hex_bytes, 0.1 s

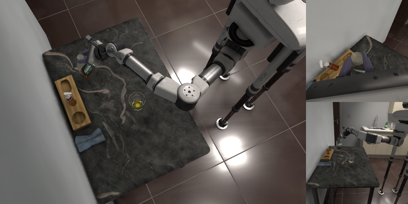R -315 1147 631, -79 60 13, 17 1 99, 31. Base. Camera 2102, 2 94 34, 100 -2 0

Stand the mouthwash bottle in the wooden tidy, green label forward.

8627B684D8BC7F5765FFF800800800
